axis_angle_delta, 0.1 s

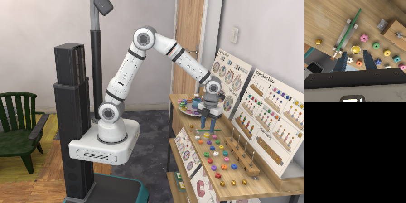R 564 30 61, 0 1 -100, 82 -57 -1, 40. Base. Camera 473 -1038 655, -16 90 -41, 98 18 2

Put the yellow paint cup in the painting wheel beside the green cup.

position: 0.2 -0.2 -0.4; rotation: -0.80 -0.60 0.03 0.3
base: 0.0 0.0 0.0
